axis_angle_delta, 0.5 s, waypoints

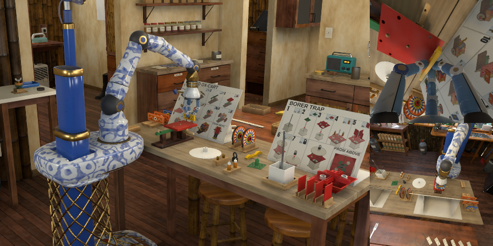R 486 -95 125, -8 -1 -100, 100 -1 -8, 5, tips 0 -16 147, 7 5 146, -6 4 146. Base. Camera -1135 -1701 751, 67 68 -28, 71 -70 1

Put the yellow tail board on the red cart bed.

position: 0.0 0.0 -1.0; rotation: -0.48 0.48 0.73 0.1; gripper: 0.0; thumb: 0.0 0.5 -0.3; index: -0.5 -0.4 -0.3; middle: 0.5 -0.4 -0.3
base: 0.0 0.0 0.0
